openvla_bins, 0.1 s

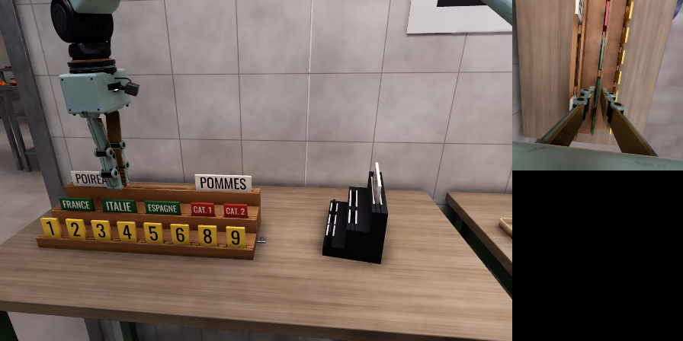R -325 18 775, 4 93 37, -14 37 -92, 16. Base. Camera 455, -2 -93 -38

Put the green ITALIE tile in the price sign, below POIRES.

127 136 131 128 127 128 23 128 128 128
